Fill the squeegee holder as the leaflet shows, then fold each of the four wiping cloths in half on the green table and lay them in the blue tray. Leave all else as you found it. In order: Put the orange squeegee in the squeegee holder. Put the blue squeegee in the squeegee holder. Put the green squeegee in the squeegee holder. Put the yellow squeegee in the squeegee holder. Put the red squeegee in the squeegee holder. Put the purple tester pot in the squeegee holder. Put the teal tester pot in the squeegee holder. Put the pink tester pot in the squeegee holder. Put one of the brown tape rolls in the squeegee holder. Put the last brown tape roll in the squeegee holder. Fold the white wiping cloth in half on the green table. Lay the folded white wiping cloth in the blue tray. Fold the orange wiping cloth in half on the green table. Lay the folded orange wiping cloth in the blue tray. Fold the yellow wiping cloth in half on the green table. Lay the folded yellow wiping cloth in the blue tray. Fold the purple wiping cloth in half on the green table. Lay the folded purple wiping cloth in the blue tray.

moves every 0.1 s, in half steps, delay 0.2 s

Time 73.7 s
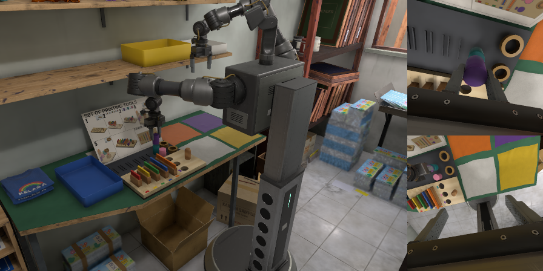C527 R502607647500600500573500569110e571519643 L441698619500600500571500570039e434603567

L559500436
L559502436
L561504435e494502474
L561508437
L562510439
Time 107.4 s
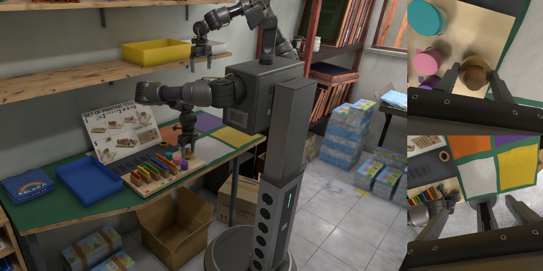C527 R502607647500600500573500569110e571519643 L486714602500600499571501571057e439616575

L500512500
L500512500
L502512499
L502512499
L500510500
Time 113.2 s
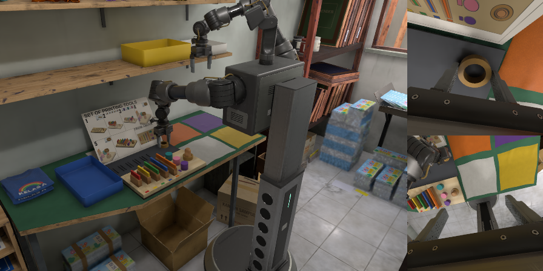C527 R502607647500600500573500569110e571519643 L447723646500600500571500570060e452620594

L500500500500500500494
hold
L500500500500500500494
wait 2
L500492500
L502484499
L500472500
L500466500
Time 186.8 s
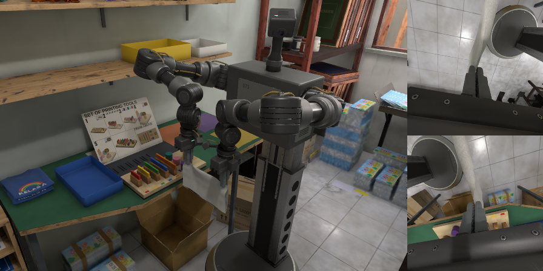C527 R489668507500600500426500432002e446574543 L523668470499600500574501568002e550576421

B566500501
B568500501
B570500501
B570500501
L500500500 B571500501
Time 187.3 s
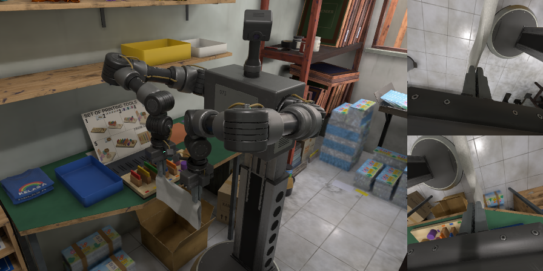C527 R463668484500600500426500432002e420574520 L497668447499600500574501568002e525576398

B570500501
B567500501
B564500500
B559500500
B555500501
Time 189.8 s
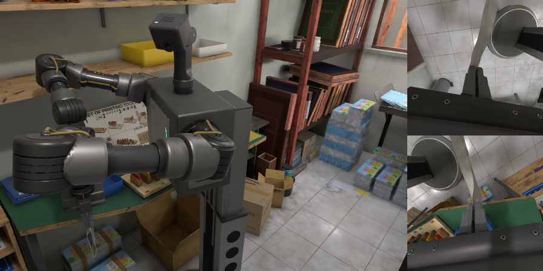C527 R397668467500600500408500461002e369574515 L417668421499600500592501539002e428576366

R503498501 B500500416
B500500418
B500500419
B500500421
B500500424
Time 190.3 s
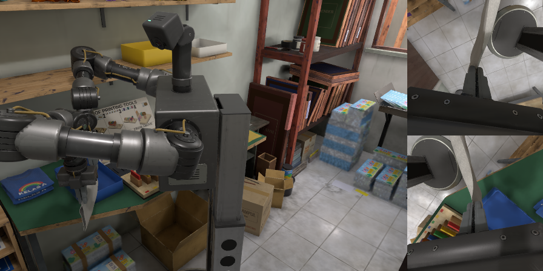C527 R398668499500600500400500490002e386574553 L403668449499600500600500510002e397576393

B500500429
B500500433
B500500439
R499500498 L499500498 B500500446
B500500453
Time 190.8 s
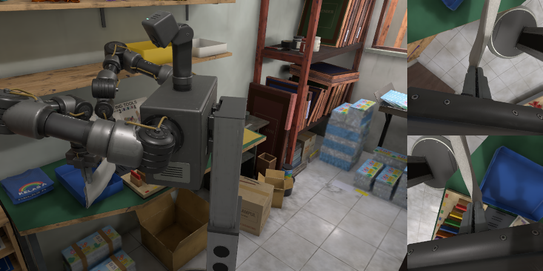C527 R408668526500600500402500518002e411574581 L399668477500600500598501482002e378576425

B500500461
B500500469
B500500478
B500500487
R499500496 L500500496
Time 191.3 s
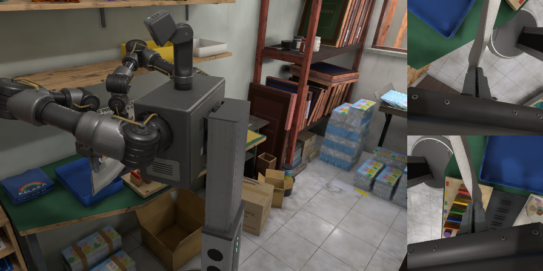C527 R417668541500600500406500534002e429574595 L400668493500600500594501466002e370576446

hold
hold
hold
hold
hold
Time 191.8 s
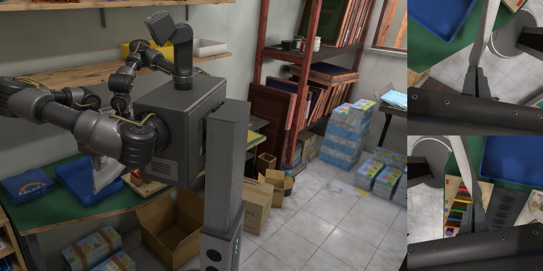C527 R418668542500600500407500536002e432574596 L400668495500600501593501464002e369576448

hold
hold
hold
hold
R494500502500496500500 L500500500500496500500
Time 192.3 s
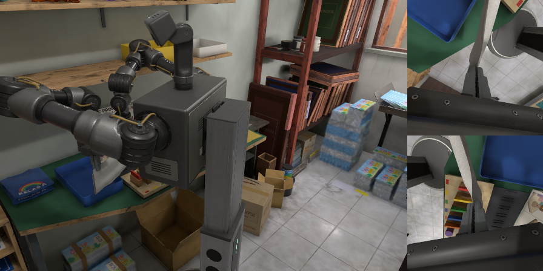C527 R418668542500600500407500536002e432574596 L400668495500600501593501464002e369576448

R489500504502492499500 L498502501499492498500e502490499
R481502505504490499500 L496502500501490497500e506484498
R474502506504488499500 L494502500504488499500
R466504507506486498500 L492504501506486500500
R461504509506482500500e491486476 L491504504506482500500e494502485
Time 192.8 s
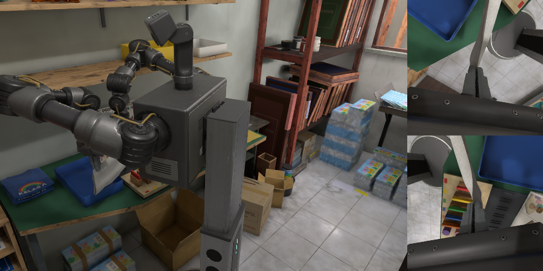C527 R416668543501600501405500532002e431574595 L400668495500600501595500468002e370574448

R454504509508478499500e489474466 L489506504508478499500e493504481
R447504512508476499500e486480465 L489506504508476499500
R444506511508476499500e484492465 L490506506510476498500
R442506512509474501500 L488506507510474498500
R442504510509474501500 L488506509510474498500
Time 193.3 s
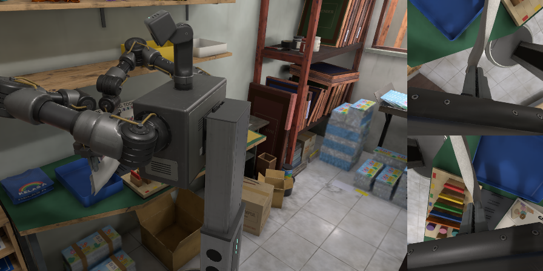C527 R406670545502600507401501517002e428571589 L398670496501600506599500483002e369575444

R443504509509474501500 L488504509509474501500
R443506507510474503500 L489504511509474501500
R445506507510474503500 L488506513509474501500e494520491
R444506505510474503500 L488506513509474501500e495524493
R442506505510472503500 L486506514510472503500
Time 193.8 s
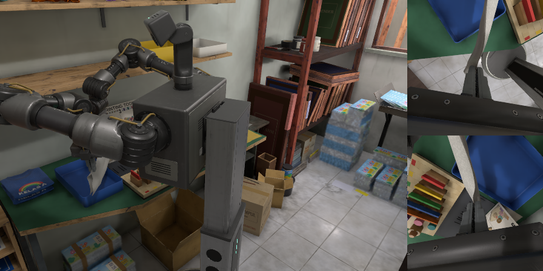C527 R392671548500599514400500494002e424572580 L395671498499599514600500506002e367578440

R441506504510472503500 L486506514510474503500
R443504503510474503500 L489506515510474503500
R445506502508474503500 L487506516510474503500
R445506502509474505500 L486506518510474503500
R443506503510474505500 L483506522510474505500
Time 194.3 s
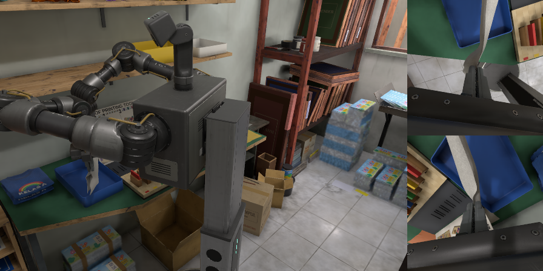C527 R377673549494598521404501472002e420573570 L391673502494598521596500528002e366583439

R441508504511474506500 L482508524510474505500
R439508504512476508500e486528471 L477510524511476506500
R438510505512476508500e489532477 L474510527512476508500
R438510507512476508500e488540479 L473510530512476508500
R440510506513476510500e491536482 L474510532512476508500
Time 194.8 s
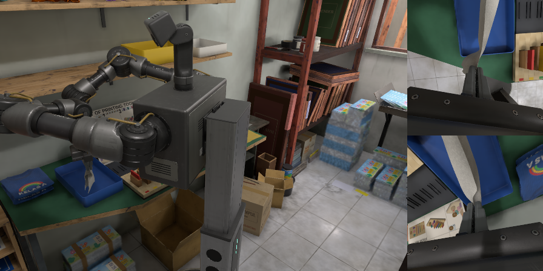C527 R363675550485595527412500452002e417578561 L387675507485595527588500548002e366586442

R440510506513476510500e492540486 L471510531513476510500
R439510504511476511500e493540488 L471510531511476511500
R442514505510480509500e495544487 L467514530510480509500
R445520508507484508500e495548487 L464520529507484506500
R457530510503490503500e495554487 L468530521503490503500
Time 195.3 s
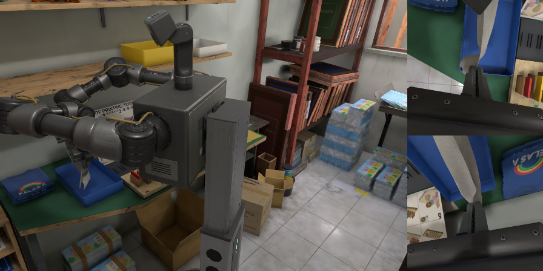C527 R348677552473591532424500435002e414587556 L380677515472590532576500565002e367590447

R467540509498494501500 L473538513500496500500
R481544505497498499500 L483544507497500497500
R490542502497500497500e502552482 L492542501496500495500
R497536499496500495500e502548482 L500538500496500495500
R500532500494500496500 L499530498497500497500
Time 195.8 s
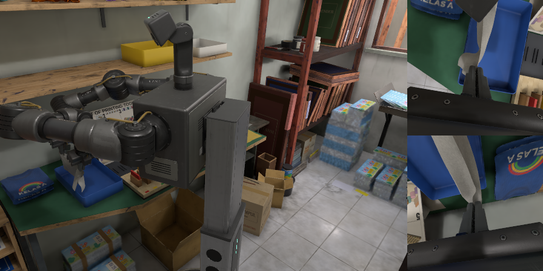C527 R338685554468589532430500429002e413600552 L373685520468589531571500571002e367597450

R498524501 L500522500497500497500
R500518500497500499500 L500516500
R500508500 L500510500
hold
hold
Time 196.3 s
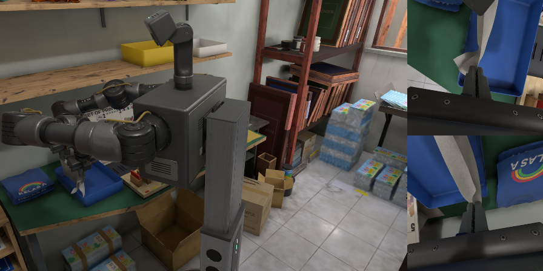C527 R338692554471591529429500429002e414608549 L372692520471591529571500571002e367602451

hold
hold
hold
hold
hold
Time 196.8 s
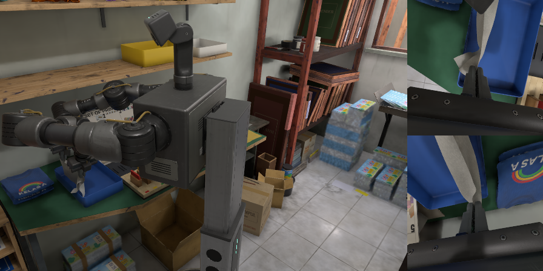C527 R338693554471591528429500429002e414609548 L372693520471591529571500571002e367602450

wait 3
R503506501499500498500 L503504503497500499500
R506512504499500496500 L507510506497500497500
R510518509496500495500 L510518509496500495500
R512522515493500494500 L513524510493498494500
R514528518491500493500 L516530513492498490500
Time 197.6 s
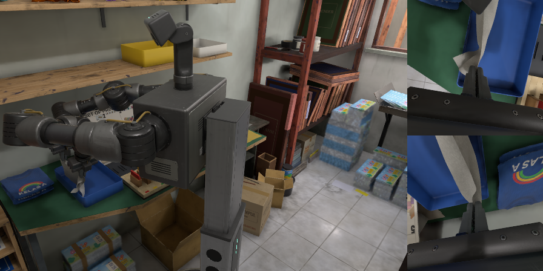C527 R338694554472592528429500429002e414610548 L373694520472592528571500571002e367603452

R516534519490500491500 L520534518490500491500
R519536521492500490500 L521536520492500490500
R519536521493500492500 L521534522493500492500
R521534522493500494500 L523534521493500494500
R522534524493500494500 L524534523494500496500
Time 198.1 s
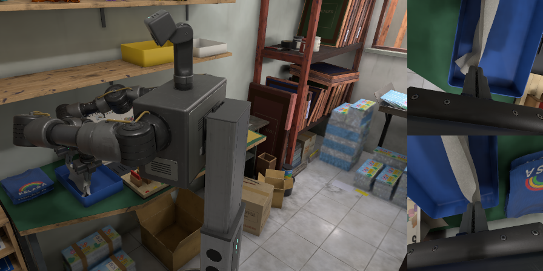C527 R342701559478595522429500429002e414614550 L377701524478595521571500571002e370608459

R522534524493500494500 L524534523496500495500
R523534525496500495500 L522532524496500495500
R522532524496498495500 L521532522496500495500
R522532524496498495500 L524534523496500495500
R522532524496500495500 L522532524496500495500
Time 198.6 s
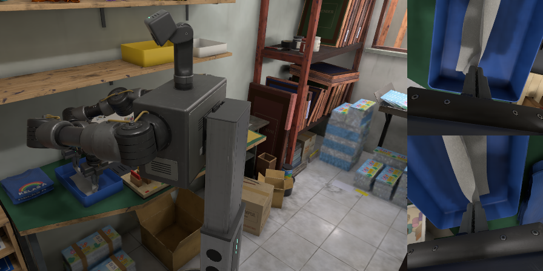C527 R347710564483597517429500430002e416619556 L382710529483597517571500571002e375614467

R520532524496500495500 L524532523496500495500
R517528521496500495500 L518528519497500497500
R517526517497500497500 L517526517497500497500
R516524513497500497500 L517522515497500497500
R514520514497500497500 L514518514497500497500
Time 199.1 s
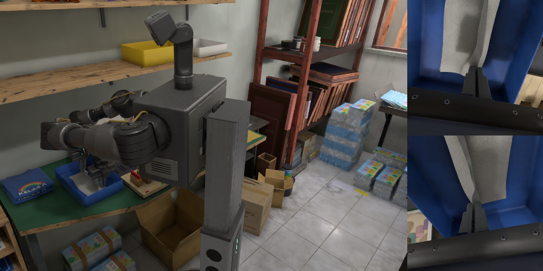C527 R352718570487598513430500429002e417624560 L388718535487598513571500571002e380620475

R511514513497500497500 L513516512497500497500
R511512511 L510512509
R507508508497500499500 L507508508499498498500
R506506504 L505506507
R503504503 L503504503499500498500
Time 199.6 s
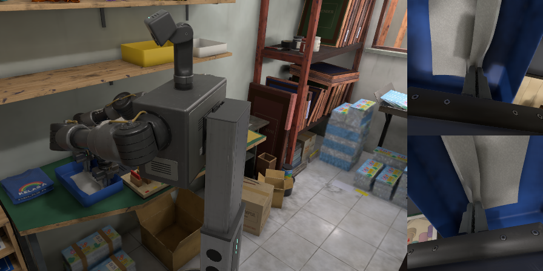C527 R356722573489599511429500429002e419627562 L391723538489599510571500571002e385624480

hold
hold
hold
hold
R501494502 L503496501
R501490504499500498500 L503492503
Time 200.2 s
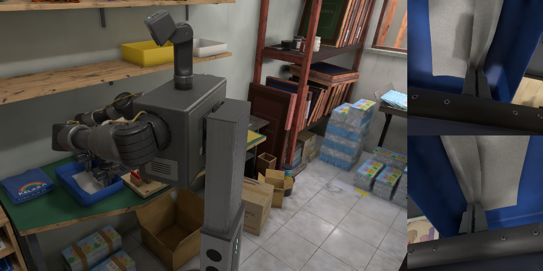C527 R356723574490599510429500429002e419627563 L392723539490599510571500571002e385624480

R505486507 L505486507497500499500
R507486506499500498500 L506484509
R508488510497500499500 L508488510
R509492512497500497500 L511494511497500499500
R510500515 L511500513
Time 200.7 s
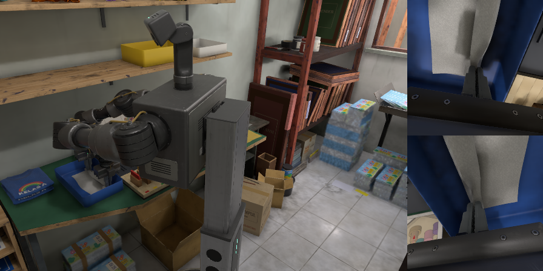C527 R357721575491599509429500429002e419625566 L393721540491599509571500571002e386623482

R512506515 L512504515
R509510512499498498500 L509510512499500498500
R506510509 L505510507
R501510502 L501510502
R500508500 L500508500
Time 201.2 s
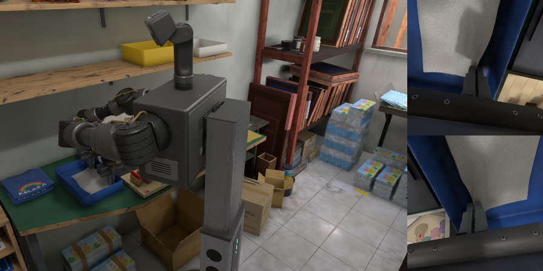C527 R360722579492599508430500429002e420624571 L395722543492599507571500571002e389623485

L500506500
hold
hold
hold
hold
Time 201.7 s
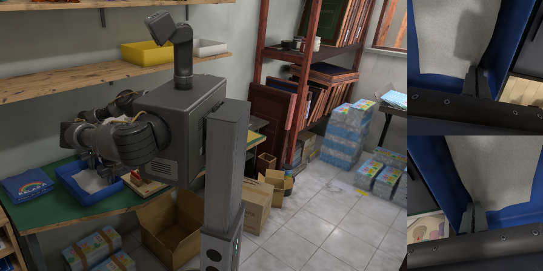C527 R360723579493599508430500429002e420626569 L395723543492599508571500570002e390625486

R499500498500500500514 L499500498500498500514
hold
hold
hold
hold
hold
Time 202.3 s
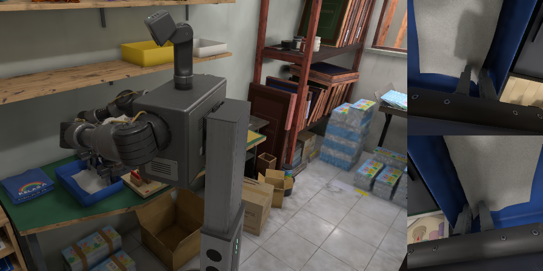C527 R360723579493599508430500429016e420626569 L395723543492599507570500571016e390625486

R502492499 L502492499e497486503
R502486499501500502500 L502484499501500502500e493482498
R500474500503500503500 L502474499503502503500
R501466497504500505500 L500468496503500503500
R499458492504500505500 L499458492504500505500
R500452489505500507500 L500452489507500506500
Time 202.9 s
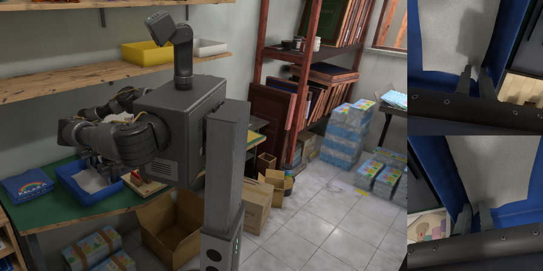C527 R360720578491599509430500429016e420623573 L395720543491599509571500571016e389622485

R500444483507500508500 L498444484507500508500
R498438477507502508500 L497440475507500508500
R503434469507504508500 L498436467507504508500
R513438467507510506500 L499438453507510506500
R526442462503518503500 L503442441503518503500
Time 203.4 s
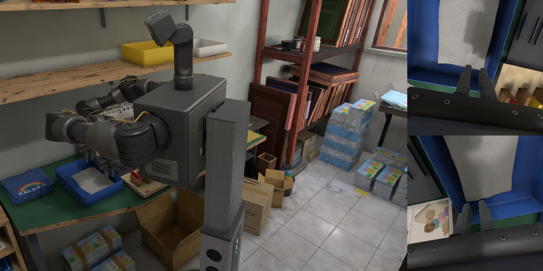C527 R359707575485598514429500429016e421613582 L395707539485598514571500571016e382614480

R539450461499524498500e500462504 L508450432499524498500
R546452458499528496500e497456497 L509452430497528497500
R550454459499528496500e496448495 L509454430497528497500
R552456456497528497500e497440493 L509456430495528498500
R553456460497530497500e499434492 L507456431495530498500
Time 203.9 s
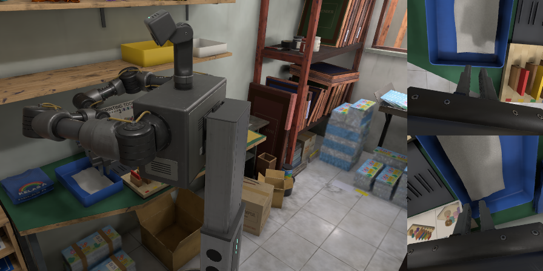C527 R367693565487597519418500443016e421603584 L396693524487597519582500557016e373603467

R556462467494532496500e502436493 L505462442495532498500
R559470475494532496500e506442500 L507470452494532496500
R560474483493534494500e509454507 L505474464492532497500
R559478486491534495500e514464518 L505476468490534497500
R561480487490534495500e514468518 L504478471490534497500
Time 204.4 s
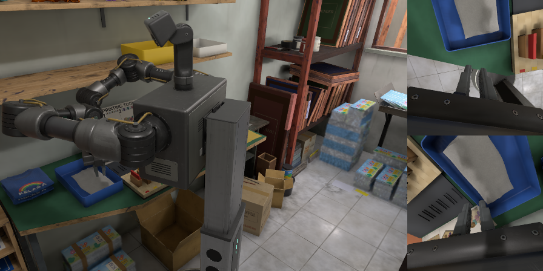C527 R380683556493598518406499466016e422588583 L397684509494598518594500534016e368595453

R563478484490534497500e516466519 L504478473490534497500
R563476480492534497500 L504478473491532499500
R562478478492532497500 L502478473491532499500
R562478478491532499500 L503476475491534499500
R561478476491534499500e517478521 L503476480491534499500
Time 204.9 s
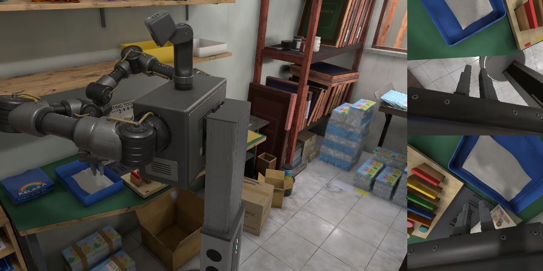C527 R395678552499599512400500495016e425580588 L398678502499599511600501506016e367589448

R561478474491534499500e516466513 L503478481492532501500
R557480476491532499500e514470509 L503478481492530501500e509458505
R553482475492528501500 L502480484492528501500e513448510
R545482478494524500500 L502484489494524500500e512458508
R538486481494520500500 L503486492494520500500
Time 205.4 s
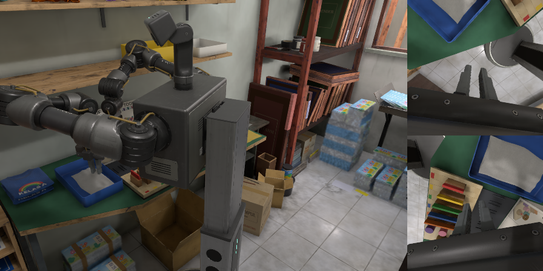C527 R410673546501600504403500522016e429575592 L399672497501600504598500478016e368581447

R530488484496516500500 L503488492496518501500
R523492487496512501500 L502490493496514501500
R517494489498510501500 L500494496498508501500
L499496498498504501500
hold
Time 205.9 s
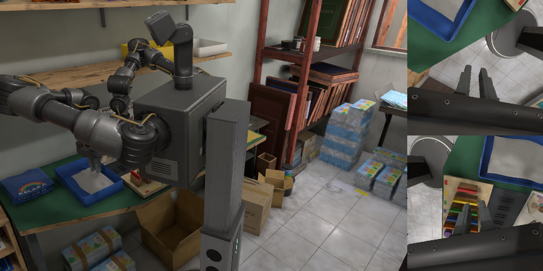C527 R418670542500600500407500536016e431573594 L399669495500600500593500463016e370575448

R500500500 L500500500
hold
hold
B500500502
B500500507
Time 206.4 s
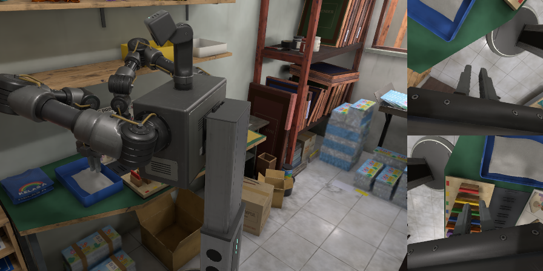C527 R419669541500600500408500538016e431572594 L399669495500600500592500462016e370574448

B499500516
B498500526
B498500535
L500500496 B497500543
B497500551
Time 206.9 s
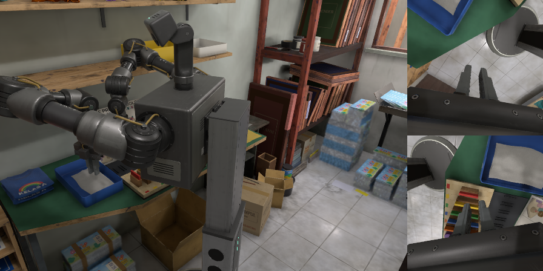C527 R416669537500600500405500533016e427572591 L399669489500600499595500467016e372574443

R499500498 B497500558
B496500564
B495500569
R501498497 L501500497 B495500573
B495500578
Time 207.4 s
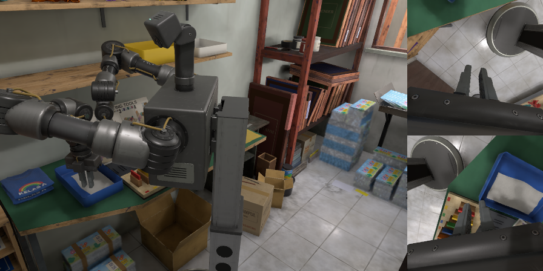C527 R407669517500600500401500512016e407572574 L401669467500600499599500488016e383574418

B495500579
B495500581
B495500584
B495500584
L502498499 B495500583
